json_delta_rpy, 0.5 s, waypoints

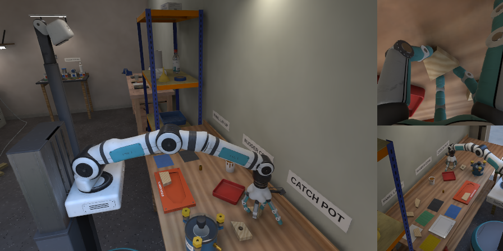R 767 -167 23, 0 0 -100, -96 -27 0, 51, tips 0 -33 147, 105 -34 136, 19 27 147, -19 28 147, -105 -34 136. Base. Camera 309 -810 780, 20 89 -40, 98 -22 -1

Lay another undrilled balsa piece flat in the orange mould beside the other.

{"arm": {"position": {"x": -12.7, "y": 8.5, "z": 33.4}, "rotation": {"roll": -0.4, "pitch": -1.8, "yaw": 5.2}, "grip": 0.23, "thumb": {"thumb_x": 0.0, "thumb_y": 6.3, "thumb_z": -1.9}, "index": {"index_x": -7.6, "index_y": 2.5, "index_z": 5.1}, "middle": {"middle_x": -1.8, "middle_y": -4.8, "middle_z": -1.2}, "ring": {"ring_x": 1.8, "ring_y": -4.8, "ring_z": -1.2}, "little": {"little_x": 3.2, "little_y": 1.0, "little_z": 2.5}}, "base": {"forward": -0.1, "left": 0.2, "turn_left": 0.0}}
